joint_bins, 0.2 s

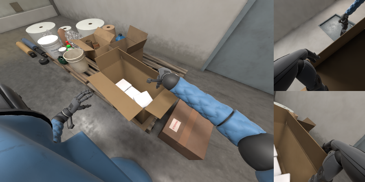R joints 93 -5 -87 69 22 -52 70, 714 179 523, 18 21 -96, 89 37 25, 81, tips 17 -2 124, 28 95 125, 6 95 124, -17 94 121. L joints 8 12 59 56 132 -87 -124, 385 525 377, 89 -12 -44, -43 6 -90, 96, tips 17 13 122, 29 -106 123, 6 -107 125, -18 -107 121. Torso joints 13. Camera 297 44 990, 47 34 -82, 59 -81 0

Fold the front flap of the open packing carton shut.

120 131 120 150 109 113 147 211 127 128 128 128 126 128 128 129 128 128 127 128 128 128 128 129 128 128 128 255 128 128 128 128 128 128 128 128 128 128 128 128 128
